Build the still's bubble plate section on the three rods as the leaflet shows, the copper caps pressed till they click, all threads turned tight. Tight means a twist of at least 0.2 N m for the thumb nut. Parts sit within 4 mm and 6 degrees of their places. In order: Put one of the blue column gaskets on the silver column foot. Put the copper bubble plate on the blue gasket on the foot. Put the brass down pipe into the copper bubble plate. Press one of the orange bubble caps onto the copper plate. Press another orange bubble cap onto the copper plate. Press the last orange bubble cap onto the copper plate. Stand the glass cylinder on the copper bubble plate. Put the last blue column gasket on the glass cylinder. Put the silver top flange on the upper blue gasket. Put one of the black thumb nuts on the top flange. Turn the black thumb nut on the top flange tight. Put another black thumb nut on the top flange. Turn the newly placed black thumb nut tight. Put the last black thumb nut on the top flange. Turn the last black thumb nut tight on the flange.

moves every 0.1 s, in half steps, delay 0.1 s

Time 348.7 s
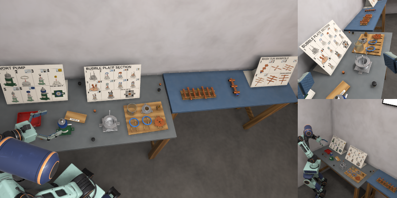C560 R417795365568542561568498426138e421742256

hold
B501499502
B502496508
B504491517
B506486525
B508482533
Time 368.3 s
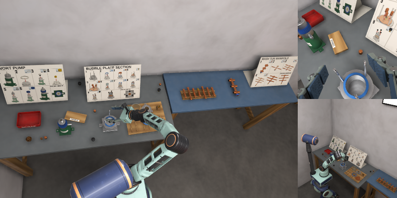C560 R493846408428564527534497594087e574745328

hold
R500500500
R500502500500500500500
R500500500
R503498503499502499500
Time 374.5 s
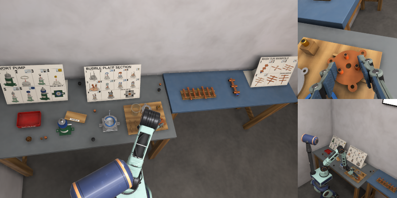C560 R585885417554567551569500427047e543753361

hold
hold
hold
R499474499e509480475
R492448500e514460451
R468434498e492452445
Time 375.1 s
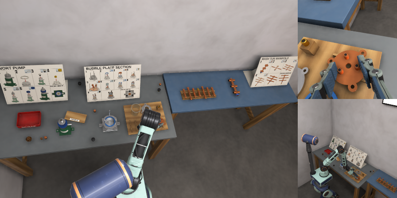C560 R585884417554568550569500427046e544751359

R439434497e462454451
R419436496e443456452
R415436497501502499500
R414436496
R412436495
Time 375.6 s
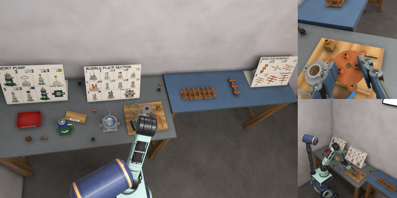C560 R566864415554567550568500427046e532737341

R410440494500502500500
R408446496
R401452497
R400458496
R400466496500502497500
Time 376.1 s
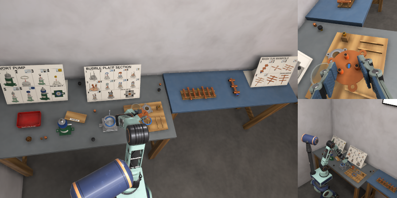C560 R543850414554568550567500426046e524732331

R397476496
R393486497500502500500
R391492495
R393500494
R394508495
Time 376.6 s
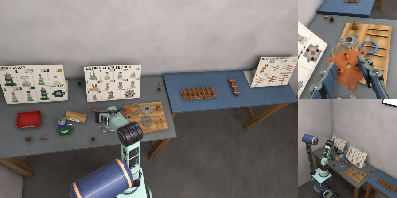C560 R515845411556568548566499425046e516733333

R398510494
R405510493500502500500
R424508495
R445508497
R473504498
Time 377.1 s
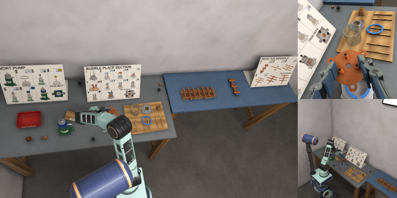C560 R488847409556568547565499424046e504740342

hold
hold
hold
hold
R509496486
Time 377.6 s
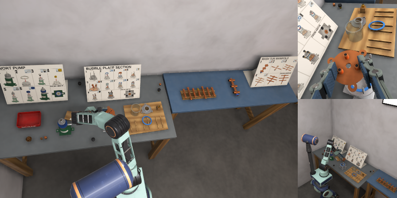C560 R485848409556568548565500424046e502741343

R518496475501500501500
R516502479
R506512492
R501516499
R500516500
